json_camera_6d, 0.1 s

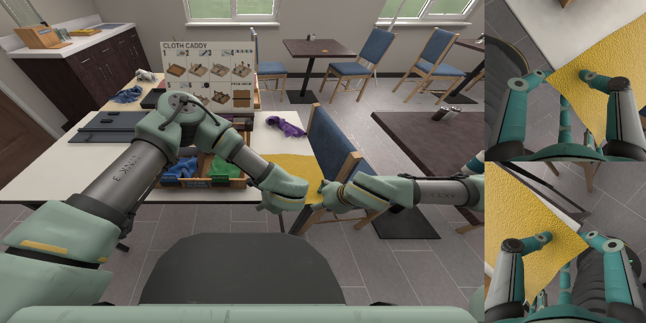R 287 141 589, 0 32 95, 0 95 -32, 43, tips 0 -32 147, 24 14 146, -24 14 146. L 101 142 589, 0 32 95, 0 -95 32, 43, tips 0 33 147, 24 -14 147, -24 -14 147. Base. Head 0 48. Camera 535, 0 -67 -75
{"right": {"position": [0.287, 0.141, 0.589], "rotation": [1.000, -0.001, -0.002, 0.000, 0.948, -0.319], "gripper": 0.043, "thumb": [0.000, -0.032, 0.147], "index": [0.024, 0.014, 0.146], "middle": [-0.024, 0.014, 0.146]}, "left": {"position": [0.101, 0.142, 0.589], "rotation": [-1.000, -0.002, -0.003, 0.001, -0.947, 0.321], "gripper": 0.043, "thumb": [0.000, 0.033, 0.147], "index": [0.024, -0.014, 0.147], "middle": [-0.024, -0.014, 0.147]}, "base": [0.000, 0.000, 0.000], "head": [0.000, 0.837]}

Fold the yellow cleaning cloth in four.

{"right": {"position": [0.287, 0.141, 0.588], "rotation": [1.000, -0.001, -0.002, 0.000, 0.947, -0.322], "gripper": 0.034, "thumb": [0.000, -0.026, 0.147], "index": [0.020, 0.012, 0.146], "middle": [-0.022, 0.012, 0.146]}, "left": {"position": [0.102, 0.143, 0.587], "rotation": [-1.000, -0.002, -0.003, 0.000, -0.946, 0.324], "gripper": 0.034, "thumb": [0.000, 0.027, 0.147], "index": [0.020, -0.011, 0.147], "middle": [-0.020, -0.012, 0.147]}, "base": [0.000, 0.000, 0.000], "head": [-0.001, 0.837]}
